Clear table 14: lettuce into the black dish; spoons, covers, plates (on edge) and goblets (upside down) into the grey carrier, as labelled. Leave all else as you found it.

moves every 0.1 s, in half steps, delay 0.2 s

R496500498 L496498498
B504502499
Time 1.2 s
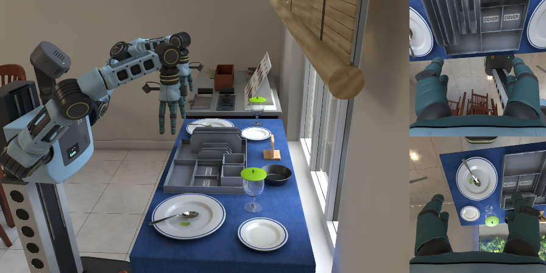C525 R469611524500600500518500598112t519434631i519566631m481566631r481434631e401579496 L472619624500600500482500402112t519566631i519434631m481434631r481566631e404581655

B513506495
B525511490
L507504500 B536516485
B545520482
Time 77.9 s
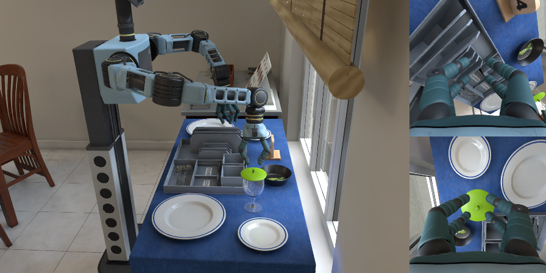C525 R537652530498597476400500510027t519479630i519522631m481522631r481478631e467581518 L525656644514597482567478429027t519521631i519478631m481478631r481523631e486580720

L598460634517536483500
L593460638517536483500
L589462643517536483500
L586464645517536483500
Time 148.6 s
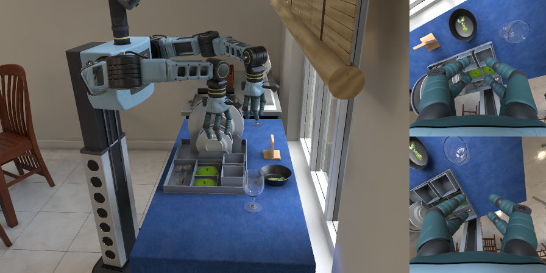C525 R507627534502600496451498413057t518462632i519535632m481535632r481465632e442560495 L541625571501600503454503411024t519520631i519480631m481480631r481520631e501570636

R557610538461528452500
R560618543460528447500
R561620545459528446500m500501499
R560616546461526445500
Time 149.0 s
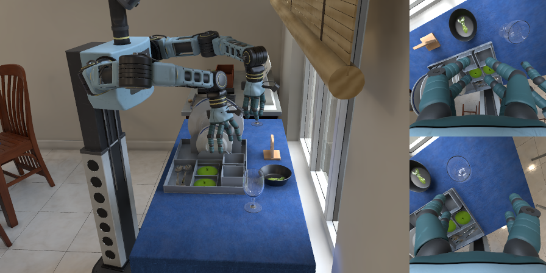C525 R514640537518596479440494420110t518437631i519563632m481563632r481437632e450562501 L541625571501600503454503411024t519520631i519480631m481480631r481520631e501570636

R556608544463524448500
R544586538470520458500
R532562528478514469500
R517536517488508479500
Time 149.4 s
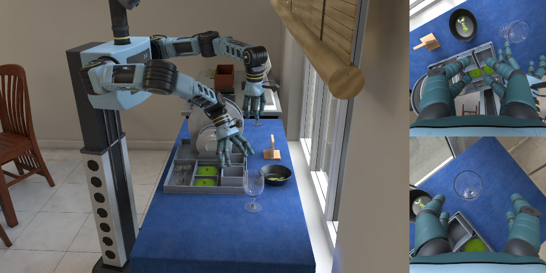C525 R525660543539579453426496433112t518436631i519564631m481564631r481436631e466575520 L541625572501600503454503411024t519520631i519480631m481480631r481520631e501570636

hold
hold
hold
hold
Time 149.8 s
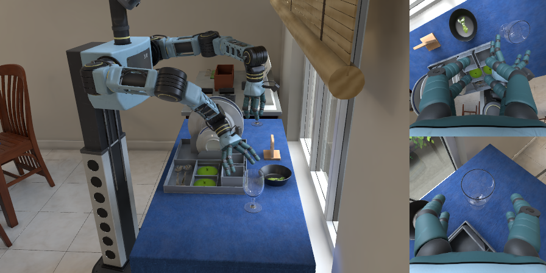C525 R528666546544571446423500436112t518436631i519564631m481564631r481436631e469580526 L541625572501600503454503411024t519520631i519480631m481480631r481520631e501570636

hold
hold
hold
R499498498
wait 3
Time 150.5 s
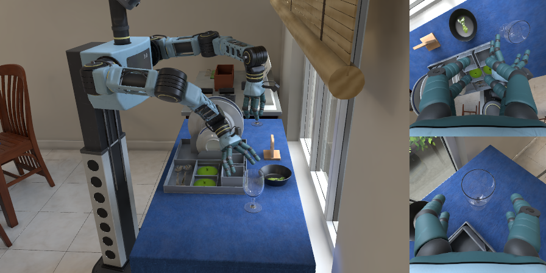C525 R529666546545571446423500436112t518436631i519564631m481564631r481436631e469580526 L541625572501600503454503411024t519520631i519480631m481480631r481520631e501570636

hold
R503510493
R510520486498500501500
R517532476e495538493
R524540468e495544496
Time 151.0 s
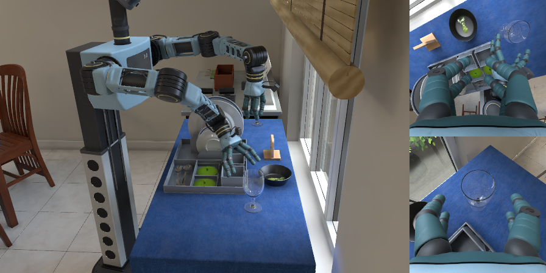C525 R529667545545571446423500436112t518436631i519564631m481564631r481436631e469581526 L541625572501600503454503411024t519520631i519480631m481480631r481520631e501570636

R526544464
R528546463
R525544465
R522540469
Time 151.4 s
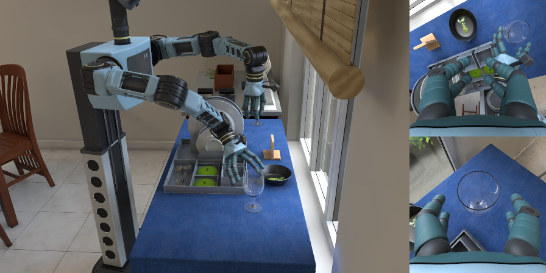C525 R533674539544571445423499437112t518436631i519564631m481564631r481436631e468587526 L541625571501600503454503411024t519520631i519480631m481480631r481520631e501570636

R518530477
R511520485
R506510491
hold
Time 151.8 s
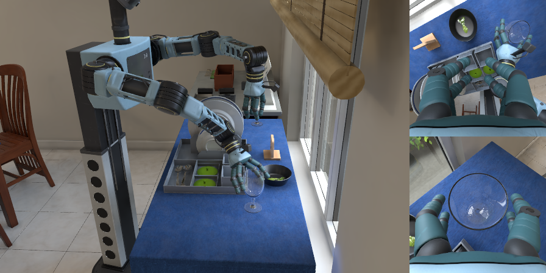C525 R537679535544571445423499436112t518436631i519564631m481564631r481436631e468591527 L541625572501600503454503411024t519520631i519480631m481480631r481520631e501570636

hold
hold
hold
Rt500512500i500489500m500487500r500511500 L485490506500494500500t500512500i500488500m500487500r500512500
L470480509500486500500t500524500i500476500m500475500r500524500
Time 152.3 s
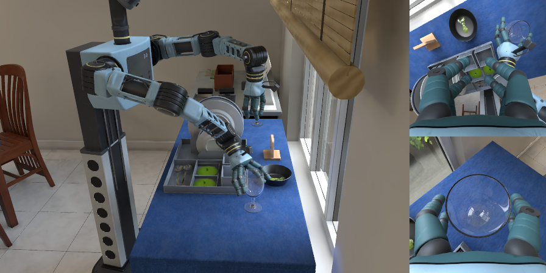C525 R537680535545571445423499436112t518436631i519564631m481564631r481436631e467592527 L541625572501600503454503411024t519520631i519480631m481480631r481520631e501570636

Rt500511500i500490500m500488500r500511500 L441460517499474498500t500533500i500467500m500466500r500533500
Rt500511499i500490499m500489499r500510499 L414444524497460500500
Rt500511500i500490500m500488500r500510500 L390428531498450501500i500484499m500485499
Rt500512500i500490500m500488500r500511500 L376418536498442501500
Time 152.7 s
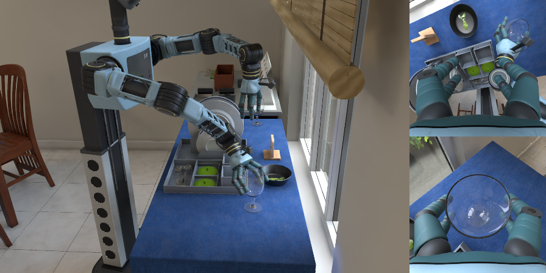C525 R537680534545571445423499436085t518451631i519552632m481550631r481449632e467592527 L535621573501600502464502407084t519552632i519451632m481450632r481549632e503566642

Rt500511500i500489500m500488500r500511500 L367412538498438501500
R498498501t501500500i500489500m500499500r500511500 L366410539498438501500
Rt500503500i500496500m500494500r500504500 L366412539500436503500
Rt500513499i500485499m500480498r500515499 L366412539500438503500
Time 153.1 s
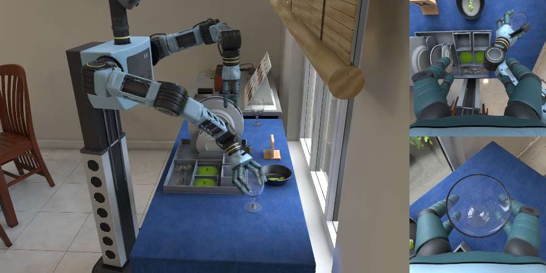C525 R537680535545571445423499436065t519460631i519542632m481542631r481459631e468592527 L516608578501600501495501400095t519556631i519445631m481445631r481555631e503557653

Rt500522496i500472495m500467494r500528495 L369416536500438503500e476440532
Rt500524495i500468493m500464491r500533492 L379420534500444503500
L402436528501454502500
R498496501m500464491r500531493 L428454519501466502500
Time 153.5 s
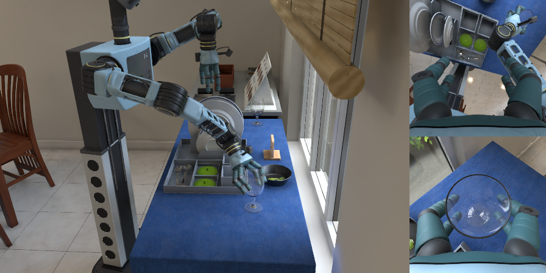C525 R537680535545571445423499436061t519462631i519540631m481540631r481461631e468592527 L496595584501600500528499404095t519556631i519445631m481445631r481555631e499548660

R498486501 L456472511
R498470501502500499500
R493442505510500500500
R487418509522500504500
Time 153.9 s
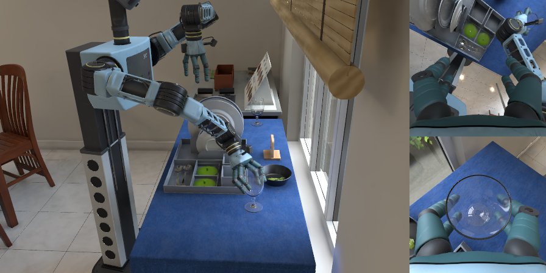C525 R537679535545571445423500436061t519462631i519540631m481540631r481461631e468591526 L487589586501600500541500409095t519556631i519445631m481445631r481555631e497544661

R477396516542500507500
R470382524559500510500
R464374528571500511500
R464372533577500512500e424438399
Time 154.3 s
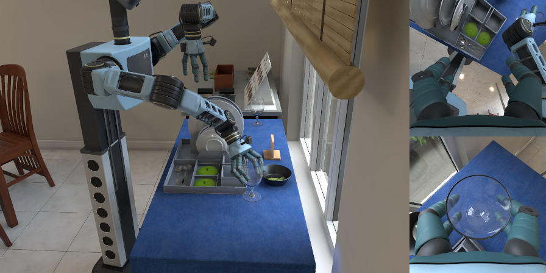C525 R535666537542581459423508437061t519462631i519540631m481540631r481461631e464580515 L487589586500600500541500409095t519556631i519445631m481445631r481555631e497544661

R463378534580500512500e422458411
R462390537580500512500e423476422
R459408539580498512500e428498433
R456428541580498512500e432512443
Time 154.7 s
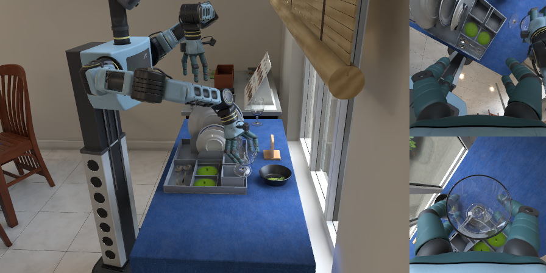C525 R529648543536593494421527445061t519462631i519540631m481540631r481461631e452572500 L487589586500600500541500409095t519556631i519445631m481445631r481555631e497544661

R454452542580500512500
R452472546580500512500
R450486547581500514500
R449494549581500514500
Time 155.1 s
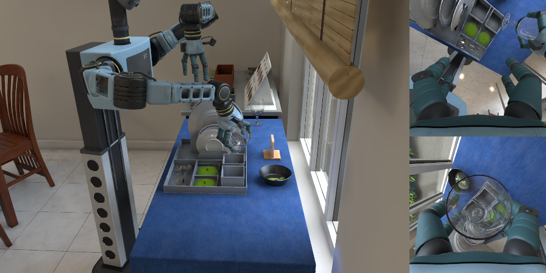C525 R522639550530590533419542459061t519462631i519540631m481540631r481461631e442575492 L487589586500600500541500409095t519556631i519445631m481445631r481555631e497544661

R447498547581500514500
R447500547581502514500
R449500549580502512500
R449502549580502512500
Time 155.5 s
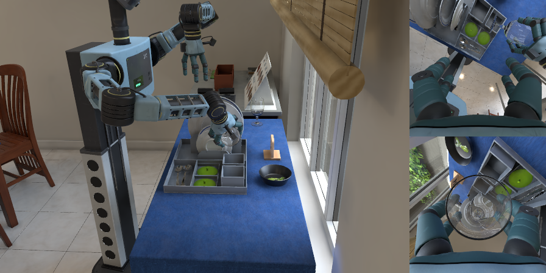C525 R514639558523570567416549478061t519462631i519540631m481540631r481461631e434585487 L487589586500600500541500409095t519556631i519445631m481445631r481555631e497544661

R447504550580502512500
R447504550581502514500
R448502551582500513500
R448500551581500514500
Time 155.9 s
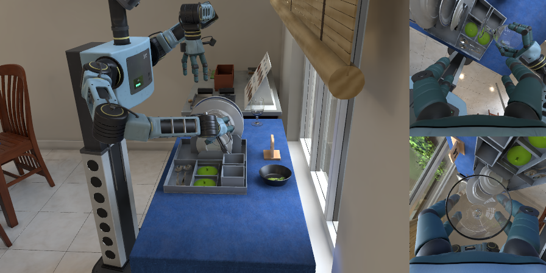C525 R506638566520538590412547499061t519463631i519540631m481540631r481461631e427597487 L487589586500600500541500409095t519556631i519445631m481445631r481555631e497544661

R451494549580502512500i501468493m501464491r501531493
R451488549580502512500i501469493m501464491r501531493
R455478547580502512500i501469493m501464491r501531493
R458470544580500512500i501469493m501464491r501531493
